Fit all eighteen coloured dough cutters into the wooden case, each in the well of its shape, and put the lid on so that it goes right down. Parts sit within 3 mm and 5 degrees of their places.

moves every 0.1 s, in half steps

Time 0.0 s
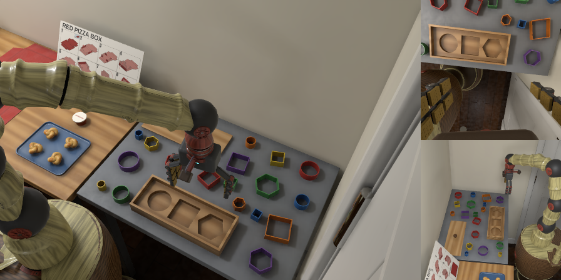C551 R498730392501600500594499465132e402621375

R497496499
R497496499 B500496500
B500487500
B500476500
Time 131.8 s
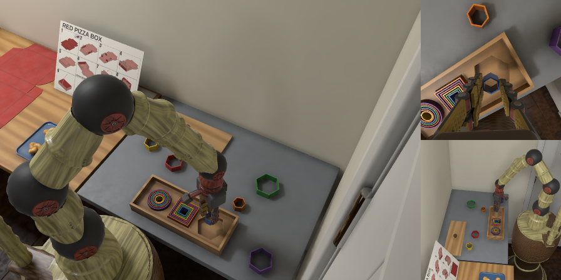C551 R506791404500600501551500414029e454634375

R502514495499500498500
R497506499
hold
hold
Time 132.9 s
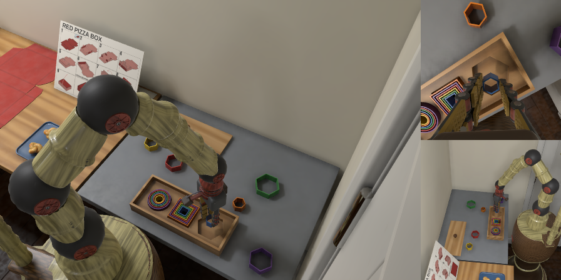C551 R506793404501600500551500414029e456635376

hold
hold
R497498499
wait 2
R498500496
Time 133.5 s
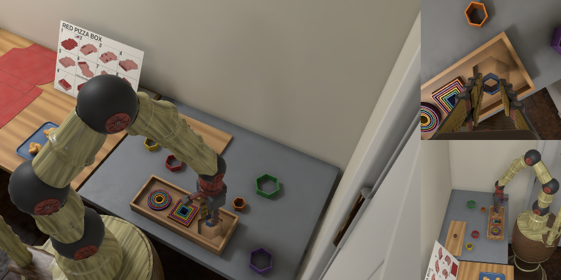C551 R505793404501600500551500414029e456635376

R500504496500502500500
R500508496
R499510498
R499508498
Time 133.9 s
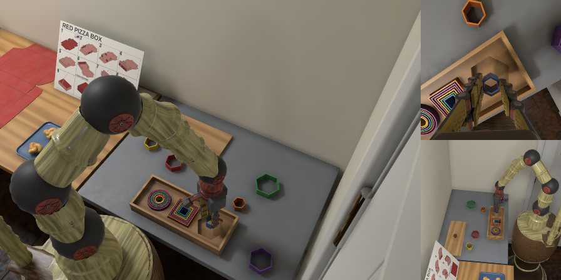C551 R506795403500600500550500414029e457636377

R499508498
R497508499
R497508499
R497508499
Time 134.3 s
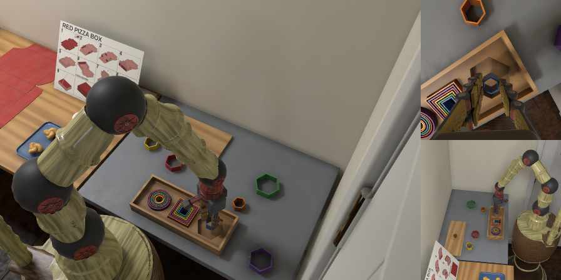C551 R506797404501600500550500414029e459638378

R499508498
R499508498
R497508499
R496508497
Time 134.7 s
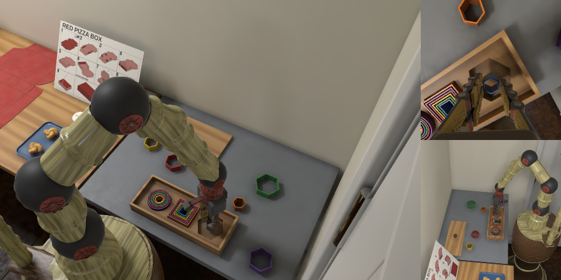C551 R506800404501600500550500414029e461639379

R496508497
R497508499
R498508501
R497504499
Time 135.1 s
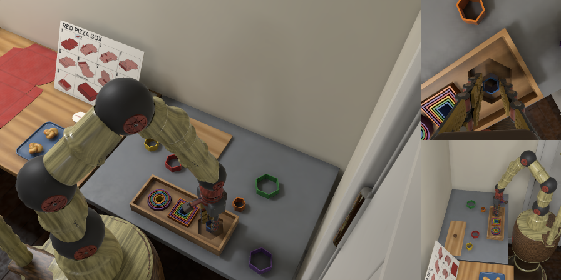C551 R506802404501600500550500414029e463640380

R499500498
hold
hold
R497498499500500500510
R497498499500500500508
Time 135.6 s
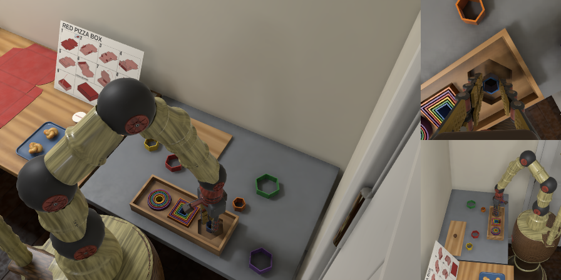C551 R506803404501600500550500414029e463641380

hold
hold
hold
hold
R497496499
